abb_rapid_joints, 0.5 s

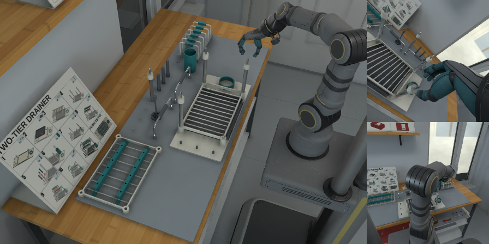R joints 34 -10 -15 120 33 47 -64, 350 -222 256, 0 0 -100, 100 -7 0, 34, tips 12 16 104, 20 63 105, 6 63 105. Torso joints 576. Base. Camera 156 947 1141, 25 -63 -74, -93 -37 0
MoveAbsJ [34.4,-10.0,-15.4,120.2,32.9,47.3,-64.3], vmax, fine, tool0;
g_MoveTo 33.9;
Set_thumb [12.5,16.4,104.1];
Set_index [19.9,62.7,105.1];
Set_middle [5.7,62.9,105.3];
Set_torso [575.8];
Set_base [0.0,0.0,0.0];

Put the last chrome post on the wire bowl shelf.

MoveAbsJ [34.5,-9.7,-15.6,119.7,32.9,47.7,-64.4], vmax, fine, tool0;
g_MoveTo 33.7;
Set_thumb [12.6,16.4,104.1];
Set_index [19.9,62.6,105.1];
Set_middle [5.6,62.9,105.4];
Set_base [0.0,-8.5,0.0];
